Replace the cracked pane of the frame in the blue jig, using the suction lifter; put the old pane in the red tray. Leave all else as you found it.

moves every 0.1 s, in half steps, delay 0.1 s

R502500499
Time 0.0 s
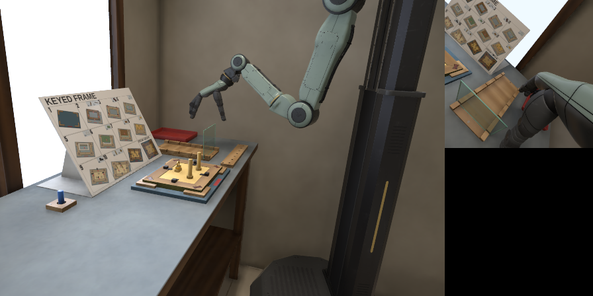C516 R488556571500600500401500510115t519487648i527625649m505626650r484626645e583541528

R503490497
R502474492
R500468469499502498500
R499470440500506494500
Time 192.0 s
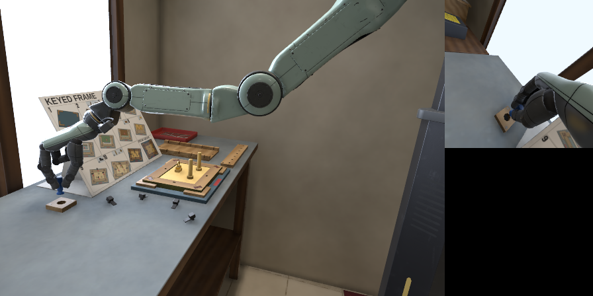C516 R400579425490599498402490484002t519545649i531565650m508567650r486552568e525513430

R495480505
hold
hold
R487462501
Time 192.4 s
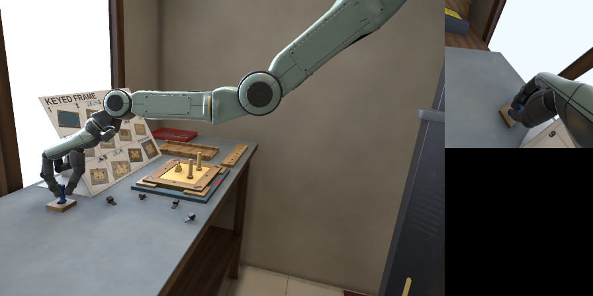C516 R401583425491600498402490484002t519545649i531565650m508567650r486552568e525514430

hold
hold
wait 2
R487458503
R485456502
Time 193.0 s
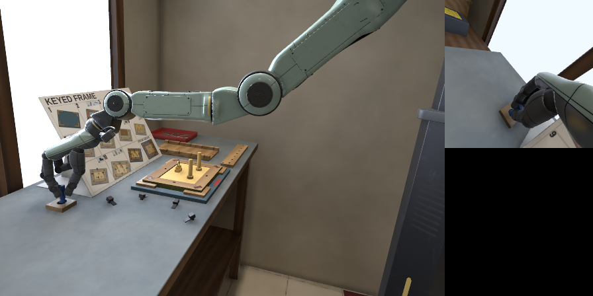C516 R401583425491600498402490484002t519545649i531565650m508567650r486552568e525514430

R483454502
hold
hold
hold
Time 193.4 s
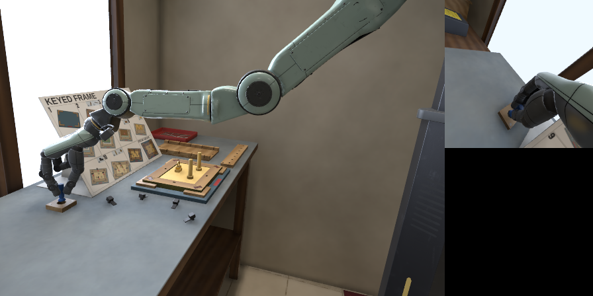C516 R400582425491600498402491484002t519545649i531565650m508567650r486552568e525513430

R485460502501500511500
R481460501503500511500t502512496m500494497
R481460501
R483460502
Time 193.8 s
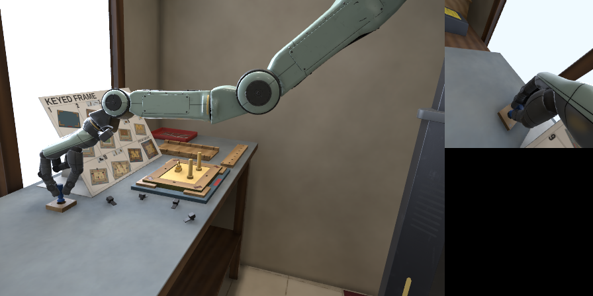C516 R400583425490600498402490484002t520545649i531565650m508567650r486552568e524513430

R482458504
hold
R481454503501500513500
hold
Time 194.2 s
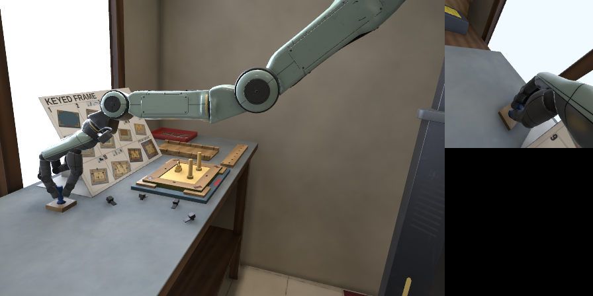C516 R399584425491600498402491484002t520545649i531565650m508567650r486552568e523512430

R482452504
R482454504
R481454503
hold
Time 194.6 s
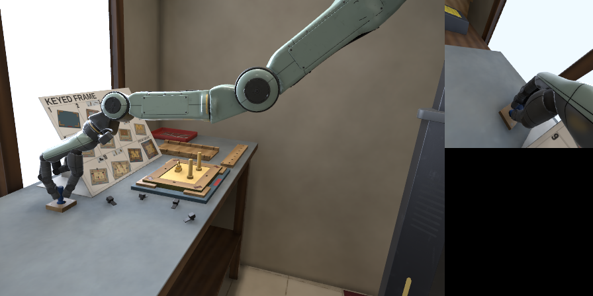C516 R400584425491600498402491484002t520544649i531565650m508566649r486552568e523512430

hold
hold
R474452504
R472452503
